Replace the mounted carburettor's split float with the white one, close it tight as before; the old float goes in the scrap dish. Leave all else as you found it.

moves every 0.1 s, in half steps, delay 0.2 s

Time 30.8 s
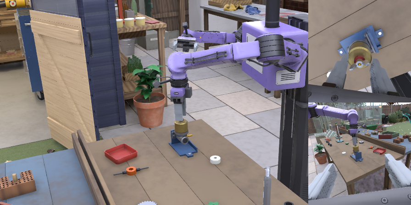C521 R527620742482507402402489517094e614629826 L514656609501600499543500590043e589583578

L502500499500504500460
L500500500500502500460
L501500502500500500471
hold
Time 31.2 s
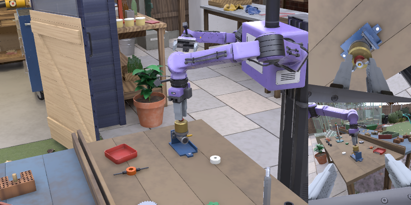C521 R527620742482507402402489517094e614629826 L514656609501600499551500586012e589583578

L501500502500492500500
L501498502500454500500
L501498502500410500500
L501498502500376500500
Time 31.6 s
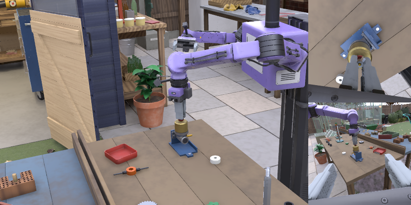C521 R527620742482507402402489517094e614629826 L514656609501600499545500589012e589583578

L501498502500362500500
L501498502500358500500
L501498502500358500500
L501496502500358500500
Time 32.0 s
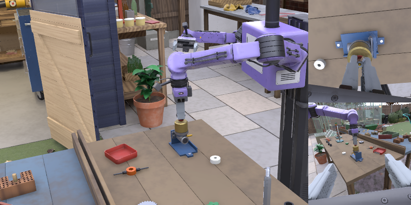C521 R527620742482507402402489517094e614629826 L514656609501600500473500596012e589584578

L501496502500358500500
L501496502500356500500
L501496502500356500500
L500496500500356500500
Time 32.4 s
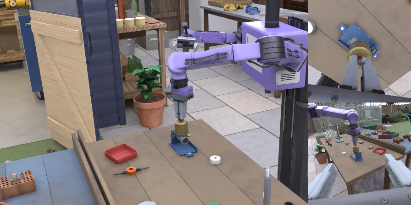C521 R527620742482507402402489517094e614629826 L514656609500600501411500546012e590585577

L500496500500358500500
L500496500500358500500
L500494500500364500500
L500494500500402500500
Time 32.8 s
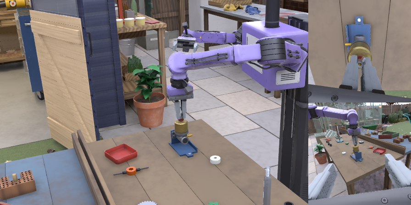C521 R527620742482507402402489517094e614629826 L514656609500600501406500466012e590586577

L500496500500446500500
hold
hold
hold
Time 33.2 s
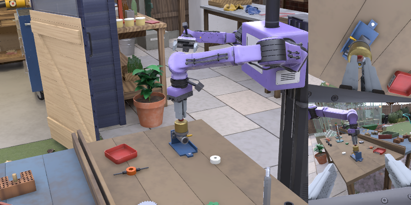C521 R527620742482507402402489517094e614629826 L514656609499600501429500430012e590586577

hold
L500496500500500500531
hold
hold
hold
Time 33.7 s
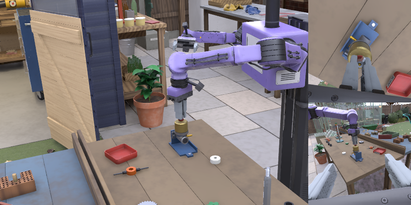C521 R527620742482507402402489517094e614629826 L513655609499600501429500429033e590586577

L501500502500524500500
L501500502500568500500
L501500502500610500500
L502502499500632500500
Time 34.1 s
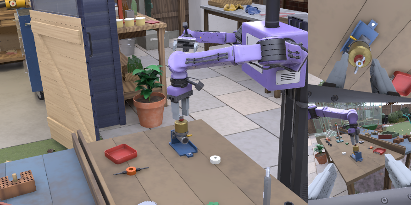C521 R527620742482507402402489517094e614629826 L513655609499600501425500434043e590586577

L502502499498640501500
L502502499498642501500
L500500500500644500500
L500500500500644500500
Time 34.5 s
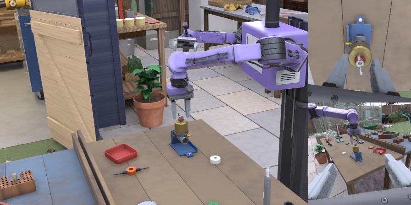C521 R527620742482507402402489517094e614629826 L514655609500600501400500502043e590585577

L500500500500642500500
L500500500500642500500
L500500500500642500500
L500500500500644500500
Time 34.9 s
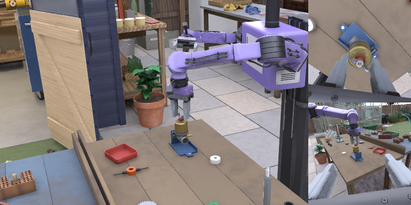C521 R527620742482507402402489517094e614629826 L514655609500600501434500575043e590584578

L500500500500644500500
L500500500500644500500
L500500500500618500500
L500500500500574500500
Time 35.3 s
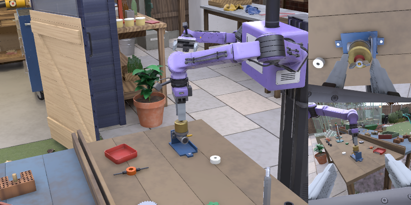C521 R527620742482507402402489517094e614629826 L514656609501600500510500599043e589583578

hold
hold
L500500500500502500460
L500500500500500500460
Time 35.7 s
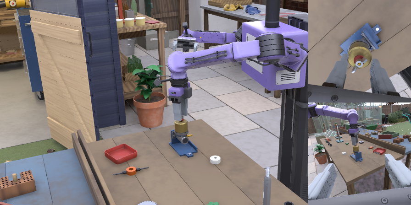C521 R527620742482507402402489517094e614629826 L514656609501600500551500586043e589583579

L500500500500500500462
hold
hold
hold
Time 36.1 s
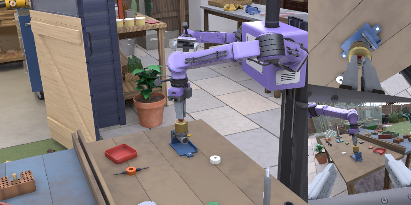C521 R527620742482507402402489517094e614629826 L514656609501600499551500586012e589583579

L501500502500476500500
L501500502500432500500
L501500502500390500500
L501500502500366500500
L501500502500358500500
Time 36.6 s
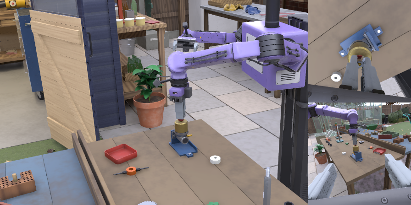C521 R527620742482507402402489517094e614629826 L514656609501600500523500597012e589583578

L501500502500356500500
L501500502500356500500
L501500502500356500500
L501500502500356500500
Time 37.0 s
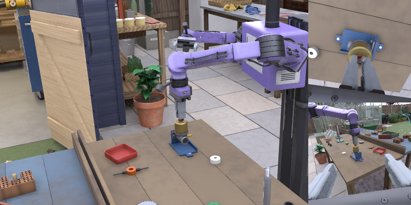C521 R527620742482507402402489517094e614629826 L514656609501600500445500584012e590584578

L501500502500356500500
L501500502500356500500
L501500502500358500500
L500500500500358500500
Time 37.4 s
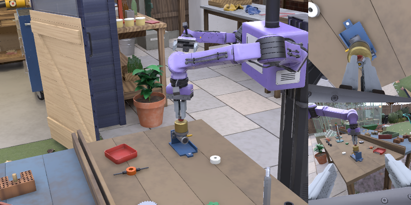C521 R527620742482507402402489517094e614629826 L514656609500600501401500516012e590585577

L500500500500356500500
L500500500500380500531
L500500500500424500500
hold
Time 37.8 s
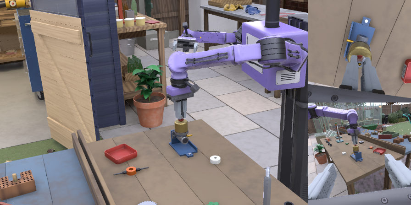C521 R527620742482507402402489517094e614629826 L514655609499600500420500441012e590585577

hold
hold
hold
L500500500500526500500
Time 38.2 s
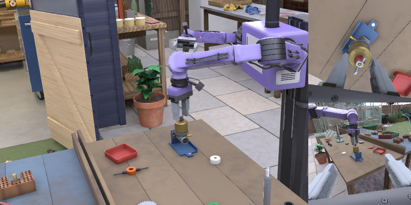C521 R527620742482507402402489517094e614629826 L514656609499600500429500429043e590586577

L500500500500568500500
L500500500500610500500
L500500500500632500500
L500500500500640500500
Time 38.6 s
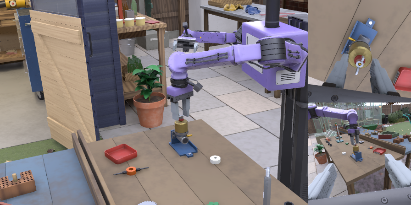C521 R527620742482507402402489517094e614629826 L514656609500600501411500454043e590585577

L500498500500642500500
L501498502500642500500
L501500502500644500500
L500500500500644500500
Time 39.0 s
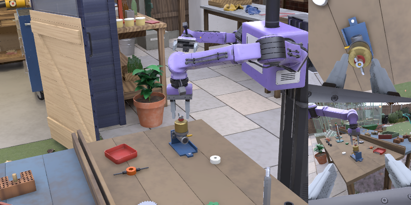C521 R527620742482507402402489517094e614629826 L514655609500600501405500532043e590584578

L502500499500644500500
L502500499500642500500
L500500500500642500500
L500500500500642500500
